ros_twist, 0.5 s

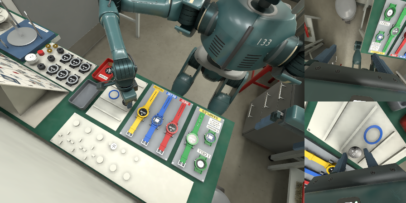R 428 -281 13, -1 -1 -100, -55 -84 1, 50. L 343 232 179, 0 0 -100, 0 -100 0, 110. Base. Camera 676 -68 622, -44 -17 -88, -51 85 9

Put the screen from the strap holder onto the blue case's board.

right_twist: {linear: {x: 0.000, y: 0.000, z: -0.008}, angular: {x: 0.00, y: 0.00, z: 0.00}}
right_gripper: {position: 0.037}
left_twist: {linear: {x: 0.000, y: 0.000, z: 0.000}, angular: {x: 0.00, y: 0.00, z: 0.00}}
left_gripper: {position: 0.110}
cmd_vel: {linear: {x: 0.000, y: 0.000}, angular: {z: 0.000}}
